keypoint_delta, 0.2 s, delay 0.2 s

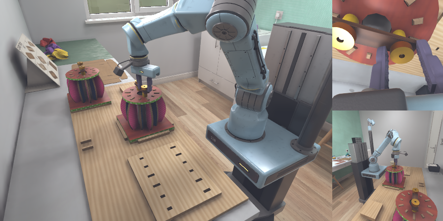R -97 329 710, 0 100 0, 85 0 -52, 35. Base. Camera 540, 0 53 85, 100 0 0

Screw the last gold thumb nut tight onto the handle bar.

R499499486496501450504501548
